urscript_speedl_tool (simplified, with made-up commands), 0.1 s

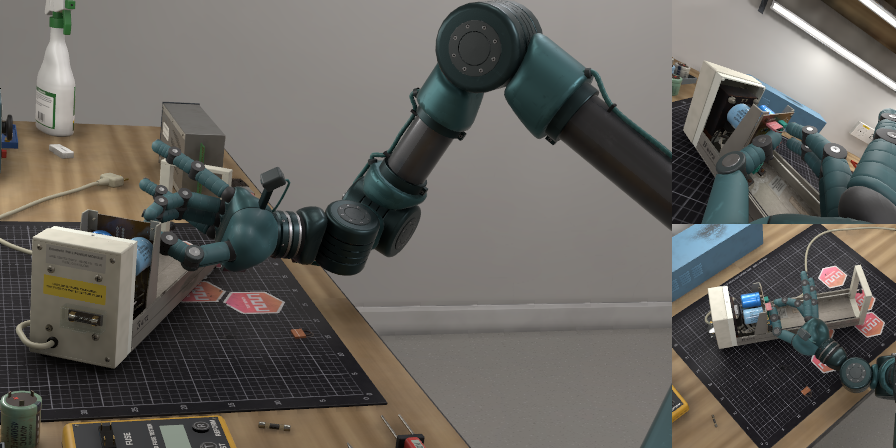R -167 402 1176, -92 -7 -38, -30 -51 81, 5, tips 0 -13 144, 35 102 129, 12 11 146, -12 11 146, -35 102 129. Camera 521, 3 30 95, 99 -11 0

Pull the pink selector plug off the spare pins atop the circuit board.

speedl(in_tool([0.000, 0.000, 0.000, 0.00, 0.00, 0.00]), a=5)
rq_move(245)
set_thumb([0.000, 0.000, 0.000])
set_index([0.000, 0.000, 0.000])
set_middle([0.000, 0.000, 0.000])
set_ring([0.000, 0.000, 0.000])
set_little([0.000, 0.000, 0.000])
